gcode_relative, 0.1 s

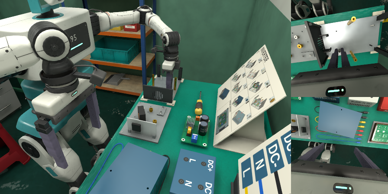R 356 -277 208, 0 0 -100, 0 -100 0, 128. L 430 295 40, 0 0 -100, -4 100 0, 12. Base. Camera 647 -531 579, -32 76 -57, 93 37 -3

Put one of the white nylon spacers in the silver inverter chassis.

T2 G91 G1 X-0.1 Y0.0 Z-2.8 A0.0 B0.0 C0.0 S8.7
